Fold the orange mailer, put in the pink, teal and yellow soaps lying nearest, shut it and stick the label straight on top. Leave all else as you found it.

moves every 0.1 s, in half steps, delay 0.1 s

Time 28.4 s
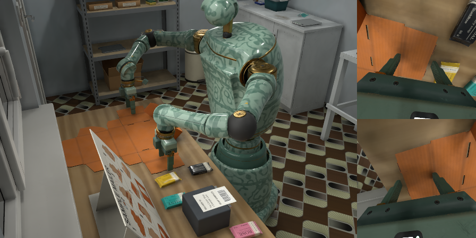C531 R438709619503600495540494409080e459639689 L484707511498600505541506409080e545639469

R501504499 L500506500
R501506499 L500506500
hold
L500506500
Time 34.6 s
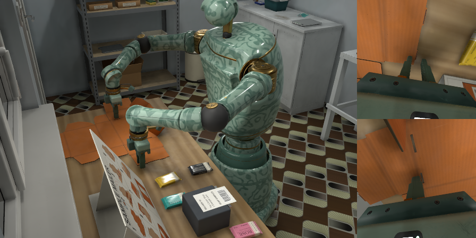C531 R422709601500600500540500408000e451639667 L460708510499600500540501408037e525639480

R524494543500494500500 L530486556506496503500
R517500534 L536492567506496503512
R510508519500498500500 L530506551504498501500
R505514507 L518518527
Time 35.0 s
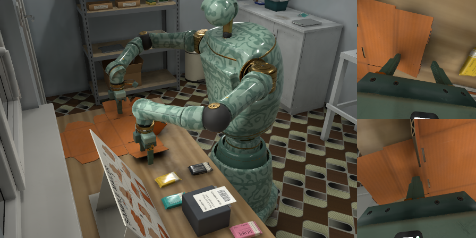C531 R426708610500600500543500410000e454638676 L466706522498600504542505410080e527639479

R501512501 L508516510
R500508500 L503510503
R500508500 L501506501
R500510500 L500506500
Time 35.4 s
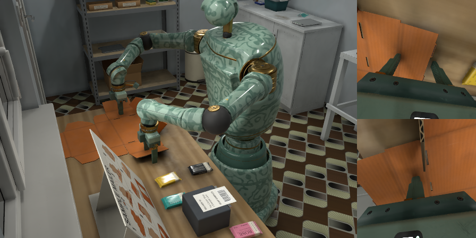C531 R427709610500600500543500410000e454638676 L468708525498600505542505410080e527641480

hold
hold
L501492511500498500500
L501478523501496501500
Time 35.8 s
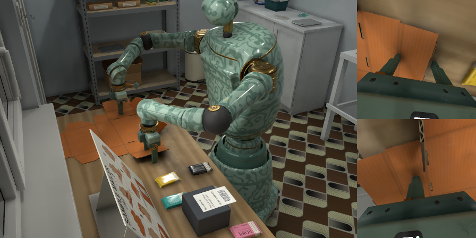C531 R427710610500600500543500410000e454638676 L468708525498600505543505410080e527641480

L496476523
L493484520
L491482516
L491474516
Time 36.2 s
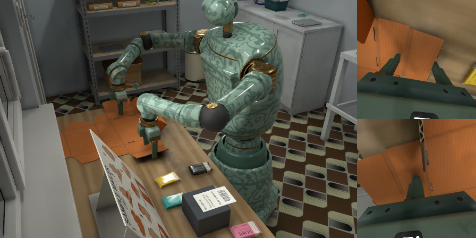C531 R427710610500600500543500410000e454638676 L467704529497600505544506410081e525639481

L488470519
L486470525
L482470532
L480470541500500500500
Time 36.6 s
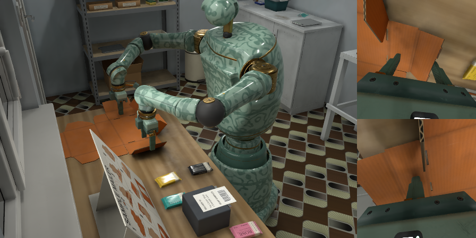C531 R427710610500600500543500410000e454638676 L464697535497600505544506410080e521635485

L473476551
L473484551500500500460
L491496516494500497500
L512504478491500495460
